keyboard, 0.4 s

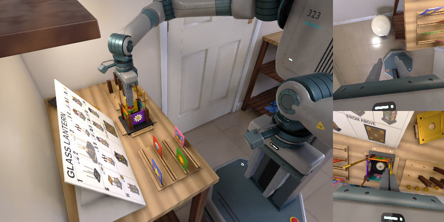R -161 542 672, 0 100 -1, -51 1 86, 2. L 224 452 251, 0 100 0, -50 0 86, 46. Base. Camera 630, 0 66 75, 100 1 0

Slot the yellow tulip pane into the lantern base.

R> z20
